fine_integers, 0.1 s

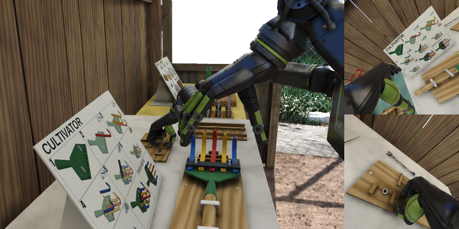R 625 -258 4, 0 1 -100, 100 -9 0, 7, tips 18 31 106, 18 62 108, 6 43 69, -10 40 61, -21 39 55. L 403 328 272, 0 0 -100, -100 0 0, 96, tips 15 12 123, 21 -106 124, 4 -106 125, -13 -107 122, -28 -104 102. Base. Camera 406 814 451, 16 -95 -28, -99 -16 -1
62477,-25796,376,-23141,-21139,-185,666,1776,3106,10621,1829,6202,10770,613,4341,6857,-976,3988,6066,-2101,3947,5509,40250,32834,27243,22215,-22191,-24,9600,1505,1198,12309,2109,-10566,12423,400,-10620,12530,-1253,-10689,12155,-2814,-10438,10222,0,0,0

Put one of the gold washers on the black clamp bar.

62438,-25795,1106,-23127,-21123,-134,0,1830,3405,10528,1889,5796,10642,613,4391,6654,-983,4046,5982,-2082,3967,5383,40287,32841,27225,22220,-22198,-30,9600,1505,1196,12310,2109,-10566,12424,400,-10620,12530,-1253,-10689,12155,-2814,-10438,10222,1,1,1
